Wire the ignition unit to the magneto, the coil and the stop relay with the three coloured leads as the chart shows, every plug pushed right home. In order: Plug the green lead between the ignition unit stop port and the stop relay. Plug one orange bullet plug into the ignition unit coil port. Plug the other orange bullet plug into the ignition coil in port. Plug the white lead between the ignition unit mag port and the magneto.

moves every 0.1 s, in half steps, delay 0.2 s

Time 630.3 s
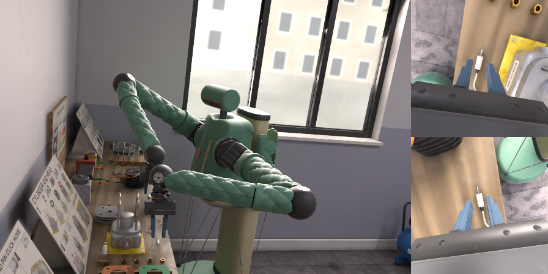C514 R456676670493594533598500522028e404562747 L479676568506597476403501477028e601625569

hold
R500498503500500500500
L500496503
hold
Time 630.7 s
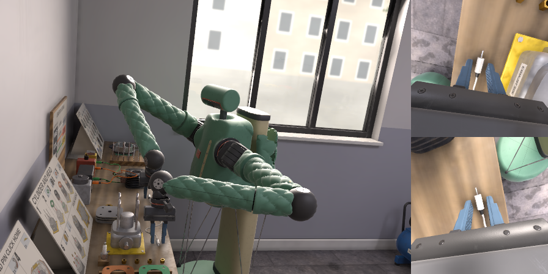C514 R456680670493594532598500520028e404563746 L479680568505597477403500477028e602626569

hold
hold
R503496502
hold
R502498501
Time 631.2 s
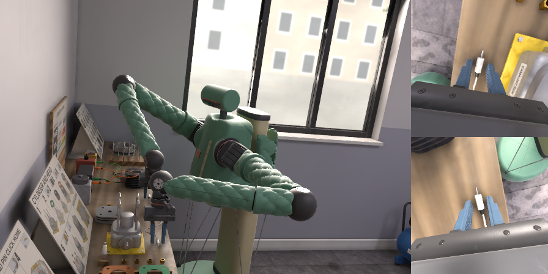C514 R456680670493594533598500520028e404563746 L479680568505597477403500477028e602626569

hold
hold
R500498503500500500472 L500496503500500500472
hold
hold
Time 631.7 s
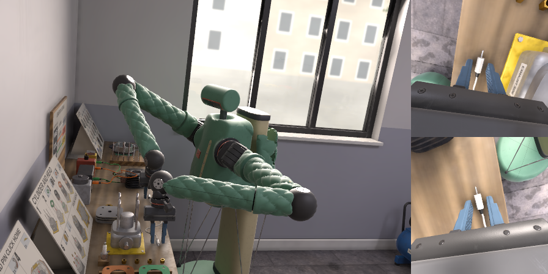C514 R456680670493594533598500520028e404563745 L479680568505597477403500477028e602626569

hold
hold
hold
hold
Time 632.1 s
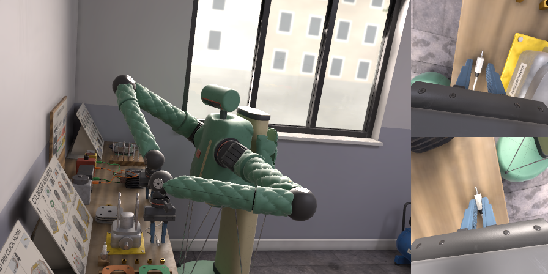C514 R456680670493594533598500520011e404563745 L479680568505597477403500477028e602626569

hold
R500494503 L502494504
R500478503500498500500 L503478502500502500500
R499458504500494500500 L503458507500506500500
